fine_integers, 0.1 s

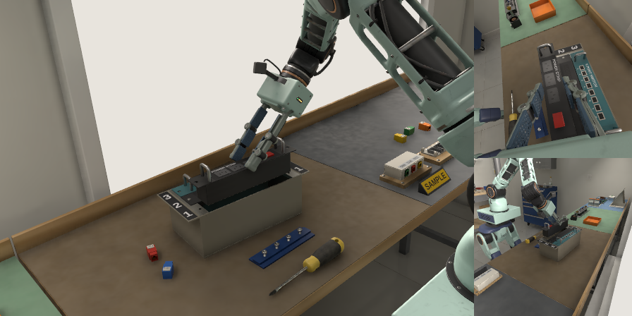R 561 -3 185, 7 70 -72, 99 -11 0, 43. Base. Camera -154 602 639, 70 -57 -44, -65 -76 -6
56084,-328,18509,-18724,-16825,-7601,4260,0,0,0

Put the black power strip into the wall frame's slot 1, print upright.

55984,-428,18209,-18660,-16821,-7757,3302,16,-2,-1
